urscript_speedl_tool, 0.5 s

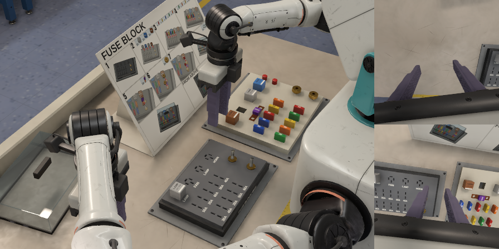R 73 849 998, -1 100 0, 51 1 86, 40. L -146 807 612, 1 100 0, 33 -1 94, 80. Base. Camera 953, 0 66 75, 100 0 0

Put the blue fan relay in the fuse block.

speedl(in_tool([0.010, 0.231, -0.002, 0.00, 0.00, 0.00]), a=5) # right
rq_move(176) # right
speedl(in_tool([0.000, 0.000, 0.000, 0.00, 0.00, 0.00]), a=5) # left
rq_move(95) # left
set_base([0.000, 0.000, 0.000])
